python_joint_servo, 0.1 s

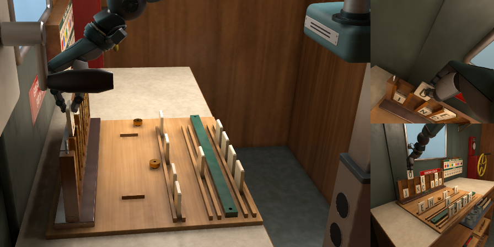R joints -99 69 53 18 18, -85 765 231, -20 4 -98, 10 100 2, 0, tips 15 37 124, 16 55 125, 6 45 63. Torso joints 866. Base. Camera -941 670 597, 89 -15 -43, -15 -99 3
arm.servo_j([-1.726, 1.201, 0.932, 0.320, 0.318])
arm.gripper.move(0.000)
arm.move_thumb(0.015, 0.037, 0.124)
arm.move_index(0.016, 0.055, 0.125)
arm.move_middle(0.006, 0.045, 0.063)
torso.move(0.866)
base.move(0.000, 0.000, 0.000)

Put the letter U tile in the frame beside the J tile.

arm.servo_j([-1.727, 1.205, 0.933, 0.315, 0.319])
arm.move_thumb(0.016, 0.045, 0.121)
arm.move_index(0.018, 0.046, 0.122)
arm.move_middle(0.006, 0.044, 0.063)
